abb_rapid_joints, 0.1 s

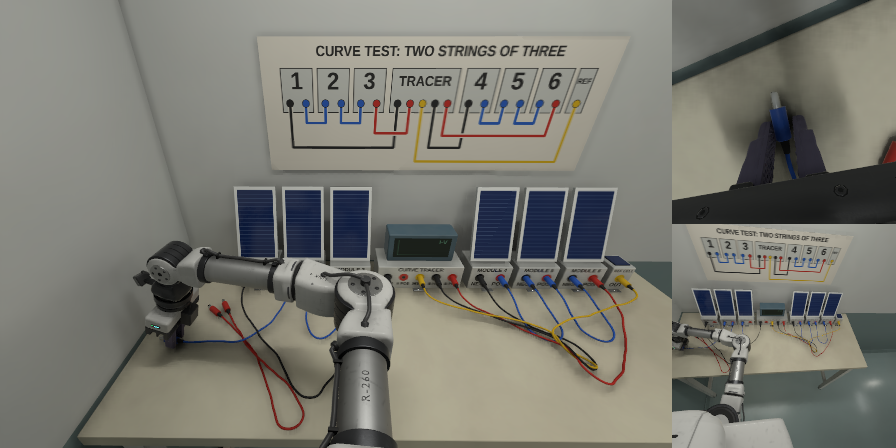R joints 12 89 -89 92 90 -76 -2, 710 362 15, 3 26 -96, 99 -15 -1, 19. Torso joints 651. Base. Head 0 30. Camera 260 0 568, 87 0 -50, 0 -100 0
MoveAbsJ [12.4,88.8,-89.0,91.5,89.8,-75.7,-2.2], vmax, fine, tool0;
g_MoveTo 18.9;
Set_torso [651.2];
Set_base [0.0,0.0,0.0];
Set_head [0.0,29.9];

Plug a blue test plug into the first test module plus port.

g_MoveTo 0.0;
Set_head [0.1,30.0];
